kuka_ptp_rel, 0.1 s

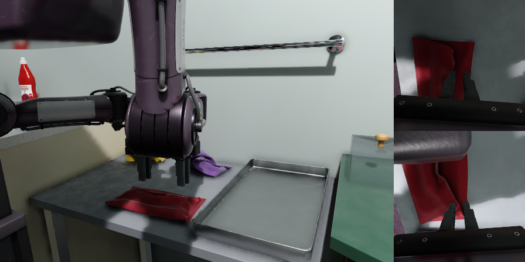R joints -1 -3 -19 89 -28 -93 -44, 389 -54 776, -8 0 -100, 100 2 -8, 15. L joints -3 -2 -18 91 -21 -93 -50, 382 69 774, -9 0 -100, 100 2 -9, 15. Torso joints 811. Base. Camera -257 -432 1104, 86 44 -25, 44 -90 -4

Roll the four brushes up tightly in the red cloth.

R: PTP_REL {A1 0.07, A2 0.16, A3 -0.14, A4 -0.36, A5 0.06, A6 0.40, A7 0.08}
L: PTP_REL {A1 -0.03, A2 0.08, A3 -0.01, A4 -0.22, A5 0.00, A6 0.24, A7 0.01}
L: GRIP(20.7)
